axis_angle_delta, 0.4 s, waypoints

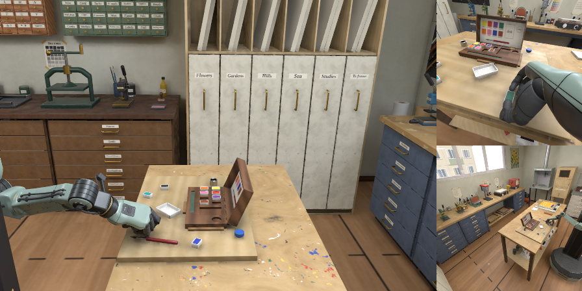R 101 -454 30, 49 -3 -87, -6 -100 0, 15, tips 22 32 129, 23 78 130, 8 52 89, -13 49 79. Base. Camera -943 -662 713, 94 -4 -35, -4 -100 1

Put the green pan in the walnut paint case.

position: -0.1 -0.1 0.2; gripper: 0.0; thumb: 0.1 0.5 -0.1; index: 0.1 -0.5 -0.2; middle: 0.0 0.0 -0.7; ring: 0.0 0.0 -0.5
base: 0.0 0.0 0.0
